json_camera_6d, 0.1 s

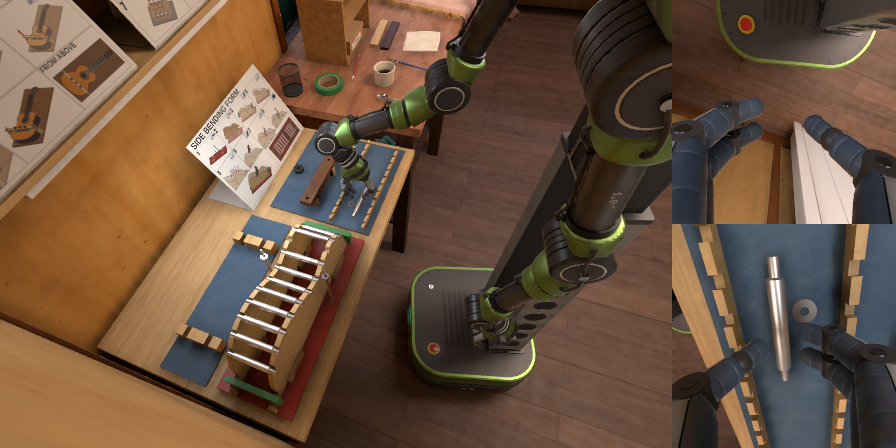R 73 -98 1259, 13 56 81, -91 -25 33, 24, tips 0 -21 145, 12 20 146, -12 20 147. L 455 346 1147, 10 56 82, 99 2 -14, 34, tips 0 26 146, 12 -25 147, -12 -25 147. Base. Camera 1846, -10 -55 -83
{"right": {"position": [0.073, -0.098, 1.259], "rotation": [-0.391, 0.785, -0.480, -0.911, -0.254, 0.326], "gripper": 0.024, "thumb": [0.000, -0.021, 0.145], "index": [0.012, 0.020, 0.146], "middle": [-0.012, 0.020, 0.147]}, "left": {"position": [0.455, 0.346, 1.147], "rotation": [0.094, -0.831, 0.549, 0.990, 0.021, -0.139], "gripper": 0.034, "thumb": [0.000, 0.026, 0.146], "index": [0.012, -0.025, 0.147], "middle": [-0.012, -0.025, 0.147]}, "base": [0.000, 0.000, 0.000]}

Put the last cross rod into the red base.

{"right": {"position": [0.085, -0.108, 1.279], "rotation": [-0.397, 0.784, -0.477, -0.901, -0.234, 0.366], "gripper": 0.024, "thumb": [0.000, -0.021, 0.145], "index": [0.012, 0.020, 0.146], "middle": [-0.012, 0.020, 0.146]}, "left": {"position": [0.455, 0.346, 1.147], "rotation": [0.094, -0.830, 0.549, 0.990, 0.021, -0.138], "gripper": 0.034, "thumb": [0.000, 0.026, 0.146], "index": [0.012, -0.025, 0.147], "middle": [-0.012, -0.025, 0.147]}, "base": [0.000, 0.000, 0.000]}
